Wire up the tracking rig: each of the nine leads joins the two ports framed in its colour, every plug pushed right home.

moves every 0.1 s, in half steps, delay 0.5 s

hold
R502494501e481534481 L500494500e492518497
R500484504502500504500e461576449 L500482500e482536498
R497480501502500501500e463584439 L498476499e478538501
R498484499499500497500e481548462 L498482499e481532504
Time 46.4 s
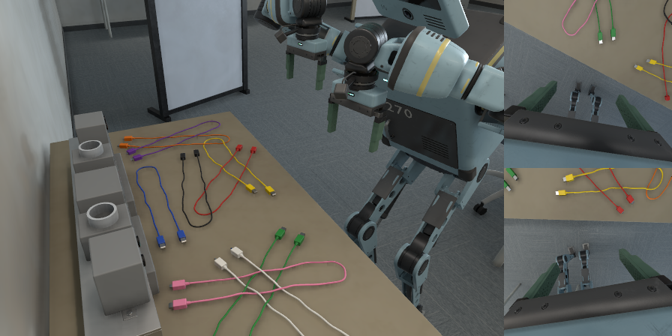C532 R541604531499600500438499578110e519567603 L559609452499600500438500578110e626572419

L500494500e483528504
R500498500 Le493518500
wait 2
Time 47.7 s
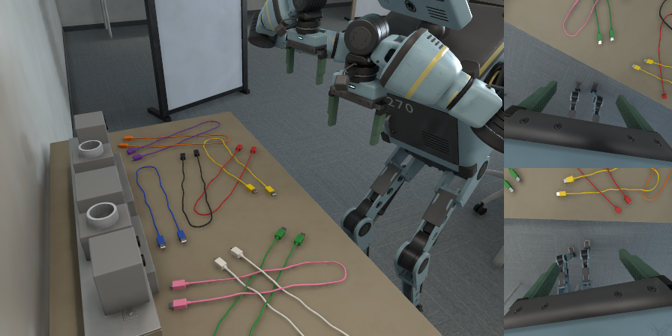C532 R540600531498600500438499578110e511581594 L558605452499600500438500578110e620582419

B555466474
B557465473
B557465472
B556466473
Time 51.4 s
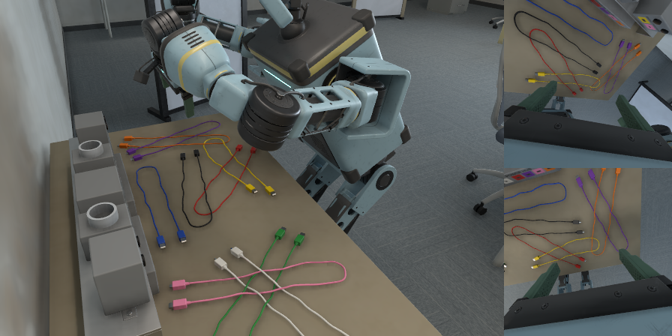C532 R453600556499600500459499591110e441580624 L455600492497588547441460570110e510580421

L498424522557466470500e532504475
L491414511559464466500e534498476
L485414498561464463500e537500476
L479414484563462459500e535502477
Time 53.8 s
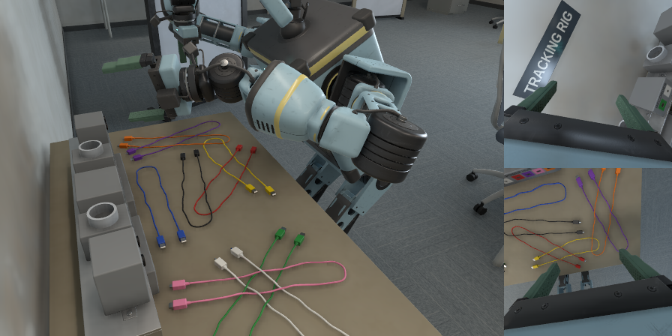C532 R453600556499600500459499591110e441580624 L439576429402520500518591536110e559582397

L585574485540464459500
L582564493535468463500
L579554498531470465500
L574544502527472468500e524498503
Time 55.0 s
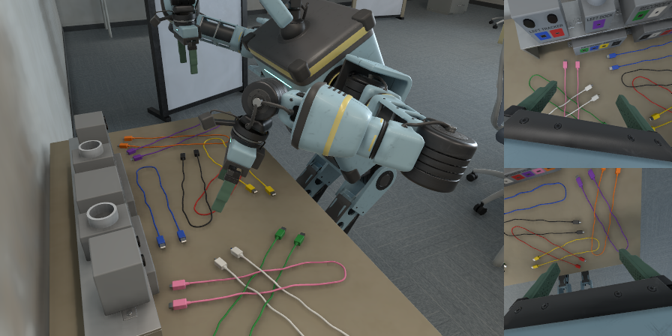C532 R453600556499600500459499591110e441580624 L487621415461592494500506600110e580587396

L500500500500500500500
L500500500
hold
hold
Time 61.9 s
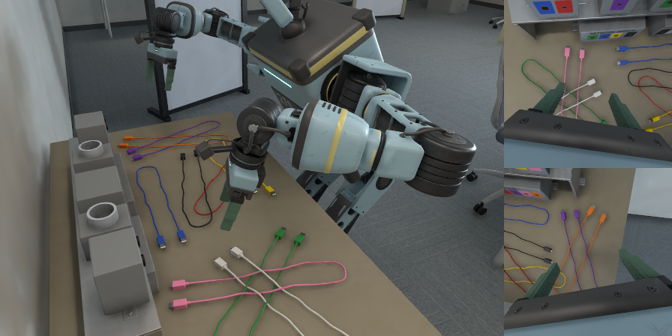C532 R421623580479596480430500572110e465588659 L487632409467594497491500600074e581589396

L463552465498496506500
R500500500 L479538480500498504500
L489530491
L496516495
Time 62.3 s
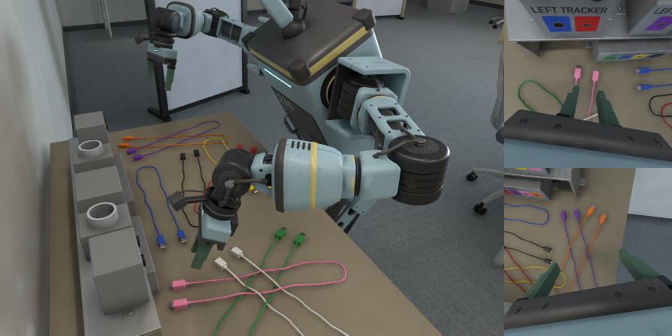C532 R421623579479596480430500572110e465588659 L473649395461592495487500599032e572593395

L498504499
hold
hold
L503518499500496500500
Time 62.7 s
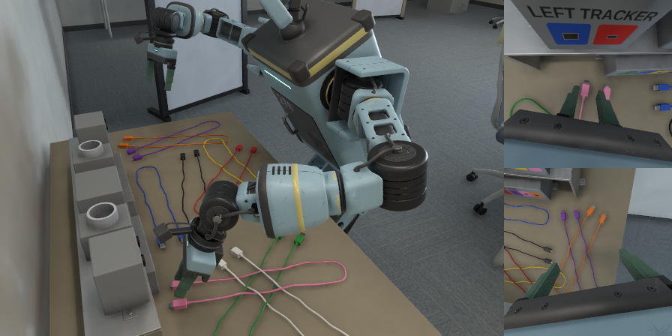C532 R421623579479596480430500572110e465589659 L466659388458590494485500599032e565595395

L503534499
L500540500499496502500
L499536497
L500530500
L500522500500500500475
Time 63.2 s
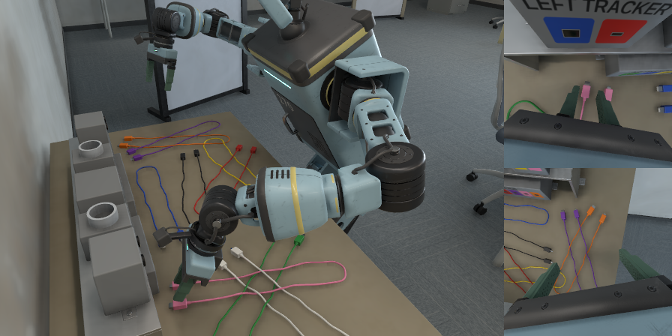C532 R421623580479596480430500572110e465589659 L465661388457590494485500599032e564596395

hold
L500504500
hold
L499498502
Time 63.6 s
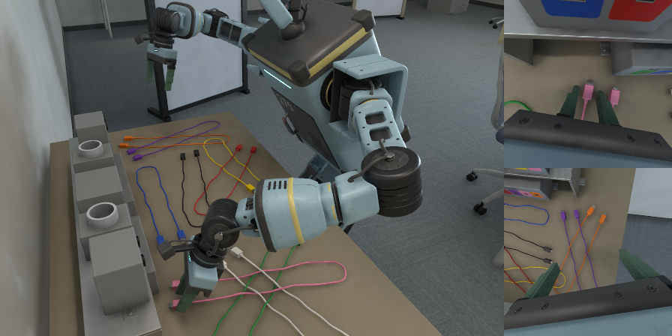C532 R421623579479596480430500572110e465589659 L466669388457590492482500598032e563599395

L501480503
L500458504
L500444523500498500500
L499442547e503476499
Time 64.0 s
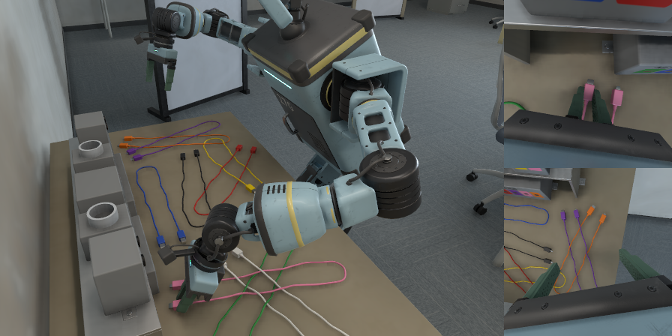C532 R421623580479596480430500572110e465589659 L466672387457590492482500598016e563600395

L498448579500496500500
L497454607500494500500
L494458622500494500500
L493456623500494500500e460482503
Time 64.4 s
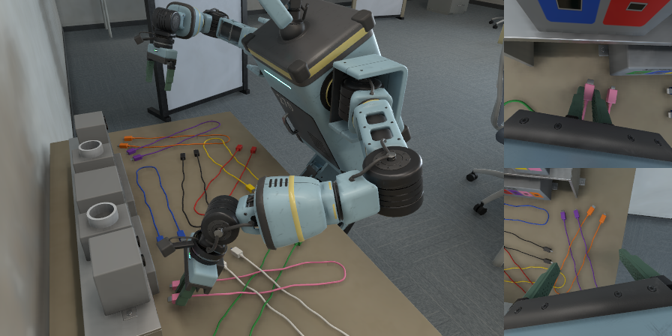C532 R421623579479596480430500572110e465589659 L466666389457590492482500598016e564599395

L495458624501494498500e446478506
L496460623501494498500e433478512
L493462623500494500500e423478518
L487464622502494501500e410476526
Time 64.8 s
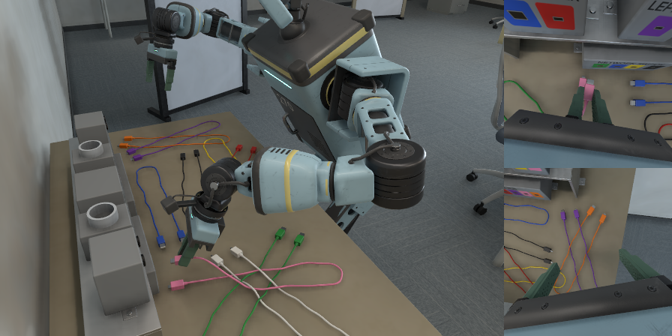C532 R421623579479596480430500572110e465589659 L465655407457590490478500598016e564595395

L475476622502494501500e392480541
L462486620500492500500e383480551
L445496617500492500500e374490569
L434510612500494500500e379502580
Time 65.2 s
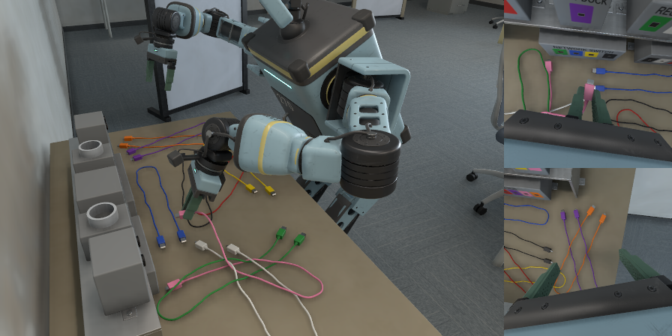C532 R421623579479596480430500572110e465589659 L464646434457590488474501596016e552591397

L430522605502494501500e391512587
Re503492502 L423522600501494503500e404508593
L419528598502494501500
L418528597501494503500
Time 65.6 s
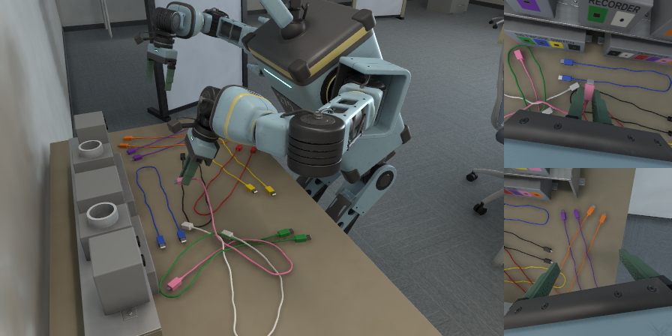C532 R421623579479596480430500572110e465589659 L457641460457589485469500595016e530586405

L423532593499494502500
L426528588499496502500e447522604
L436532568502498501500e462522587
L445540543502498501500e476526568
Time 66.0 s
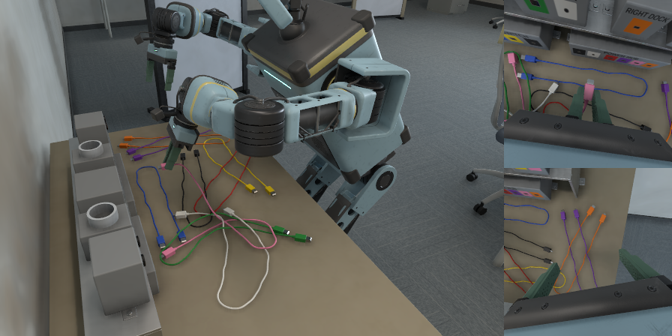C532 R421623579479596480430500572110e465589658 L441645483458589483464500593016e506587424

L455548514e488530542
L466552498
L478548491
L485530490
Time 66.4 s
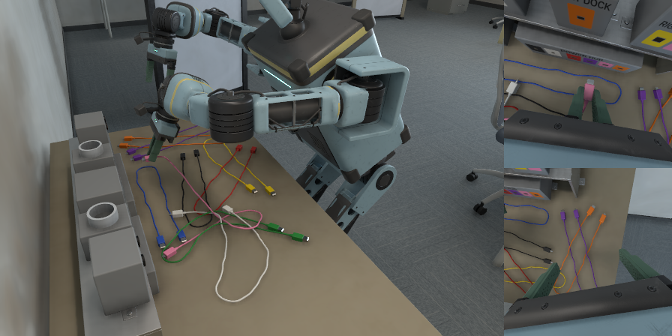C532 R421623580479596480430500572110e465588659 L425652503458589481460501592016e491592447

L490516494
L492506495
hold
hold
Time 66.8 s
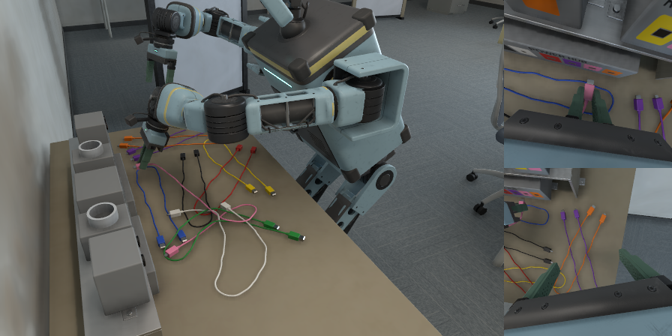C532 R421623579479596480430500572110e465588659 L417662506458589481459500591016e488598458

hold
L494496498497498501500
L488494497
L488496497
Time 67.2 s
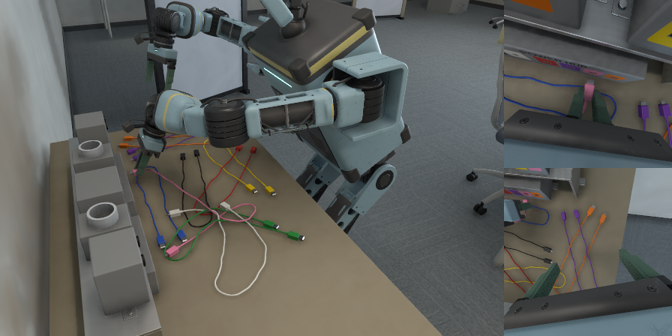C532 R421623579479596480430500572110e465588659 L414665505458589481459500591016e488601459

L487498494
L485500493
L484500492
L482500491
L476500490
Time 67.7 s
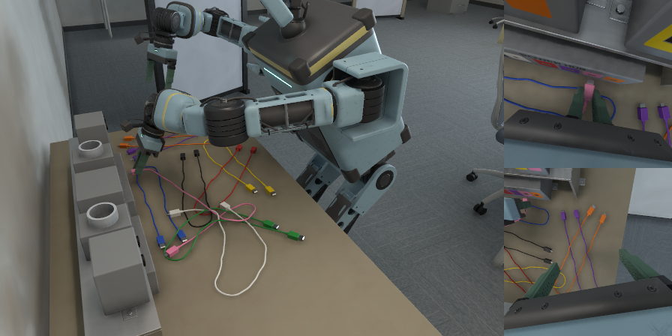C532 R421623579479596480430500572110e465588659 L413664504458589480459501591016e488601460

L472500487
L472500487
L471500486
L472500487
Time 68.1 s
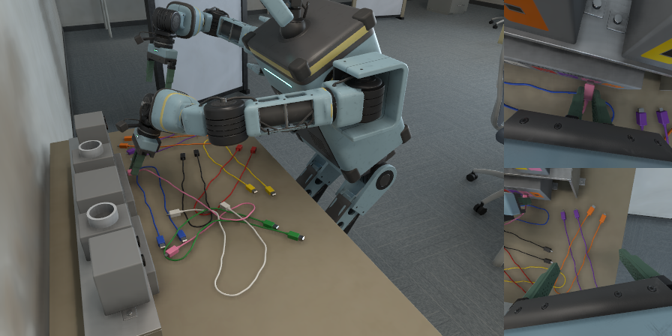C532 R422623580479596480430500572110e465588659 L411664503459589480459501591016e487602461

L484500492
L495500497e499492490
L497500498
L497500498
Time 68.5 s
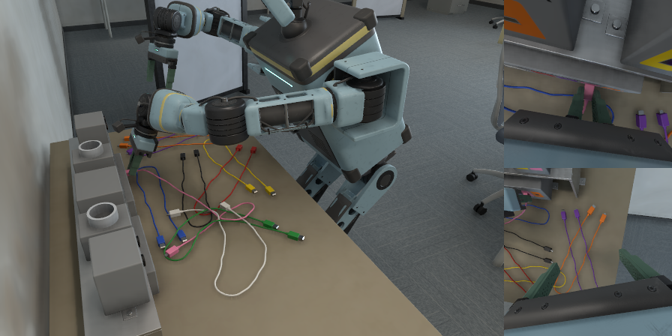C532 R422623580478596480430499572110e465588659 L410664503460590481459502591016e487602463

hold
hold
L497500498499500502516
hold
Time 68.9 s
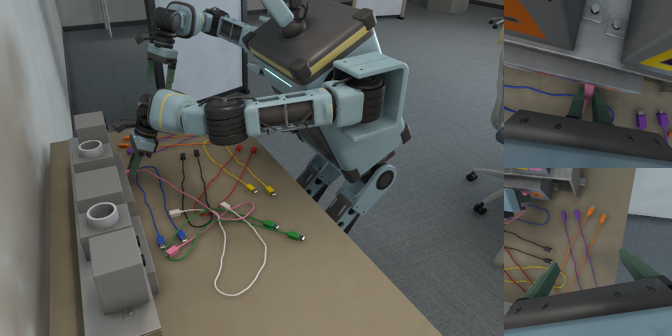C532 R422623580479596480430500572110e465588659 L410664503460590480459502591016e487601462

hold
hold
L503498502
L515486507
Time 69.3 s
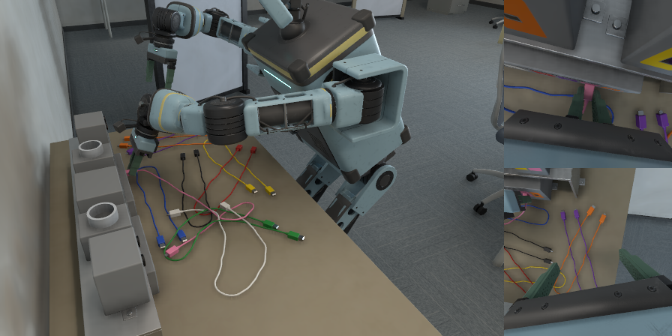C532 R421623580479596480430500572110e465589659 L410664503459589480459501591016e487601462

L528472508
L544466497500502500500
L554468477
L566482444501502498500e530476415
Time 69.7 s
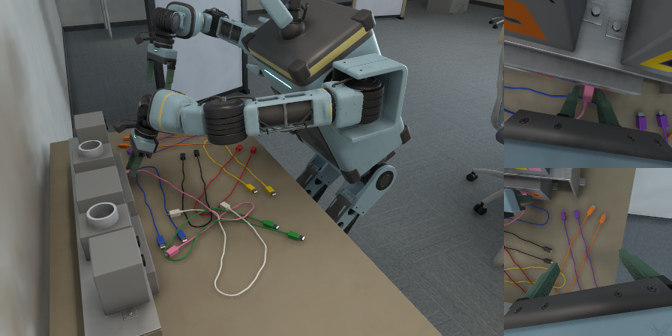C532 R421623579479596480430500572110e465589659 L409664502458589480459501591032e487601462

L574494416502504497500e545480394
L579500401502506497500e562488383
L578502398e570492388
L576504401501504498500e576494399
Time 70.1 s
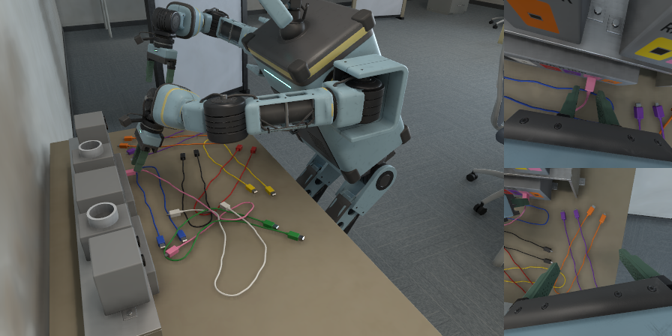C532 R421623580479596480430500572110e465589659 L415659503458588480459501591032e488598457

L572504408499504497500e578494410
L560504424499504497500e571496429
L544510441e555502450
L528518463501502498500e534506472
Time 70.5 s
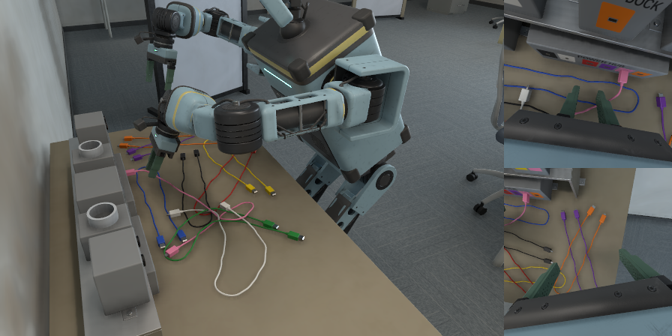C532 R421623579479596480430500572110e465588659 L428657490458589482461501592032e497594436

L514522481
L504514493
hold
hold
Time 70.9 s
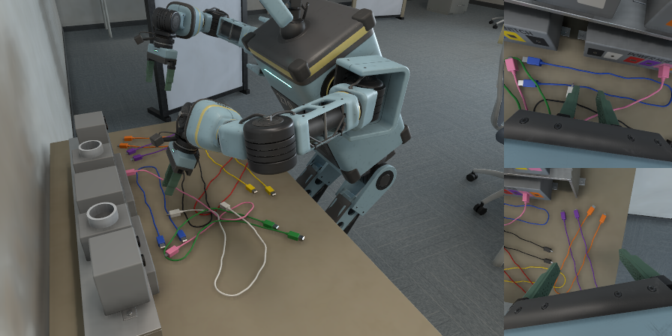C532 R421623579479596480430500572110e465588659 L444657470458589484465500593032e513593417

hold
L506516502501500498491
L512532503501498498500
L512540503
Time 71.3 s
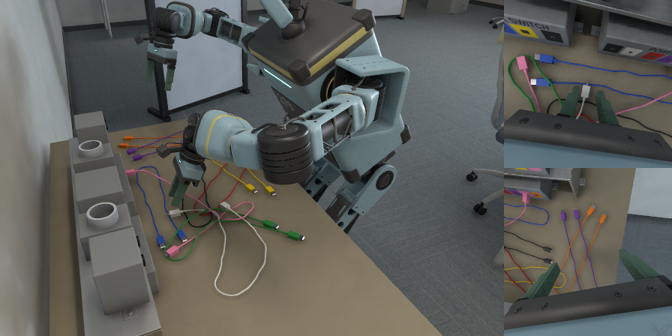C532 R421623580479596480430500572110e465588659 L449661463458590485466500594032e518594412

L508538503
L504532500
L502524501
L500512500
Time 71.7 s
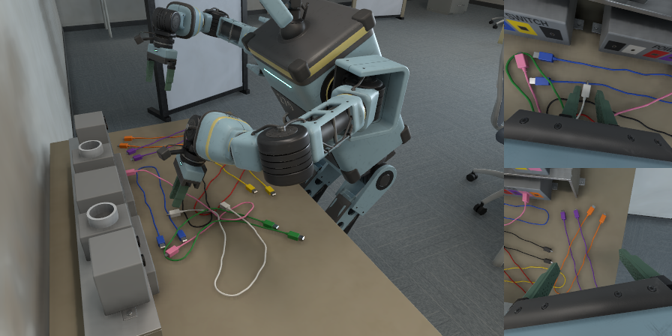C532 R421623580479596480430500572110e465588659 L450663463459590485466500594022e518595412

hold
hold
L500500500500500500485
hold
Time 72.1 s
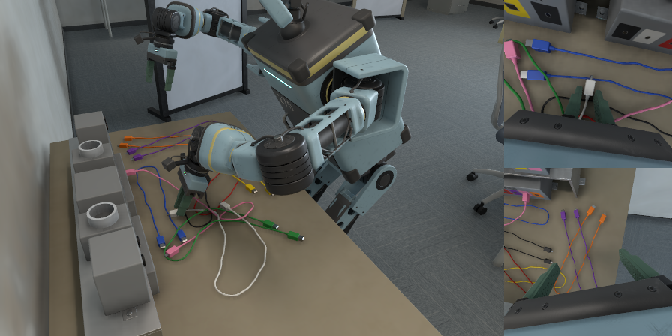C532 R421623579479596480430500572110e465588659 L452670463459590485465500594023e518600412

hold
hold
hold
hold
L500480500
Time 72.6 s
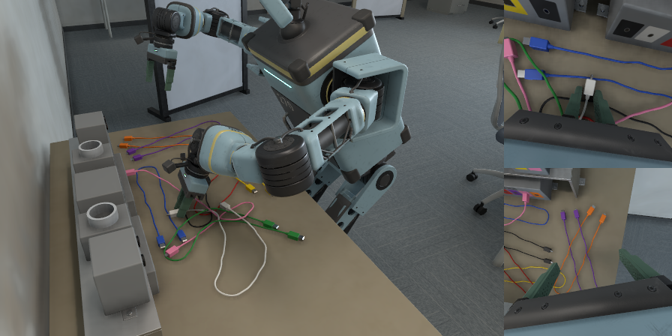C532 R421623579479596480430500572110e465588659 L452672464459590485465500594020e518601413

L496462502e497472501
L488450511500498500500
L476446523
L456452541498496499500
L438462558500492500500
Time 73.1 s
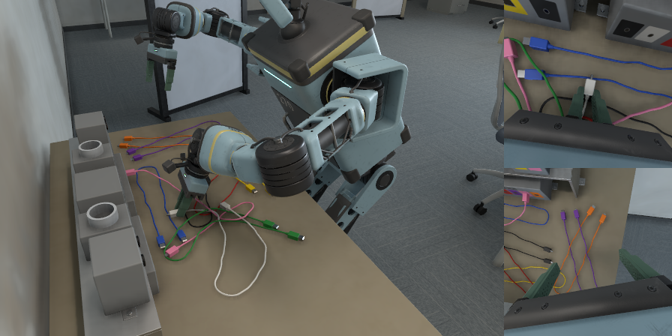C532 R421623579479596480430500572110e465588659 L452672464459590485465500594016e518601413

L436478557499492502500e440490562
L442494544499494502500e451496555
L452518520e470510536
L467536500e488522516
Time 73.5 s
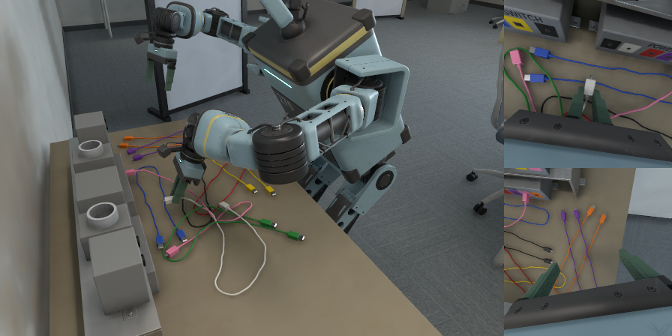C532 R421623579479596480430500572110e465588659 L448661467459590484464500593016e516595414

L478536493e496520507
L487528494
L490512496
L490504496
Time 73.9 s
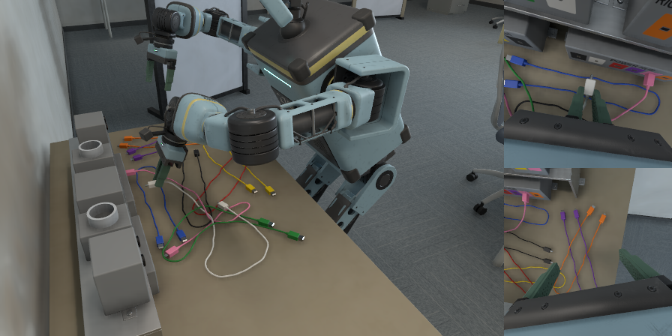C532 R421624580479596480430500572110e465588659 L435657478460590482459501591016e503593427

hold
L498500499
hold
hold
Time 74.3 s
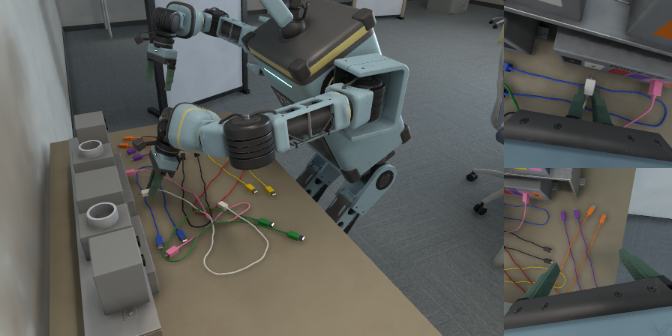C532 R421623579479596480430500572110e465588659 L430664476460590482459501591016e501597430

L493502496
L485502493
L481502493
L481500493
L481500493499500502500
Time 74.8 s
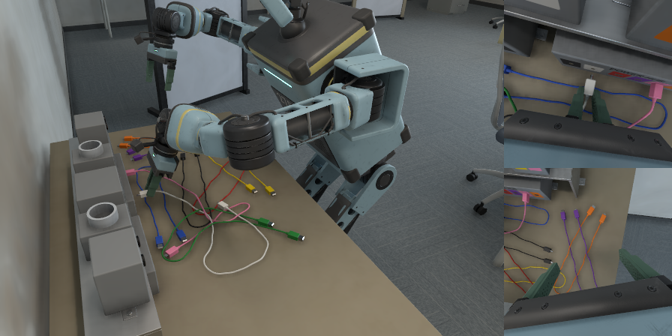C532 R421623579479596480430500572110e465588659 L429664476460590482459500591016e501598430

L476498490
L469500485
L467502484
L472502487
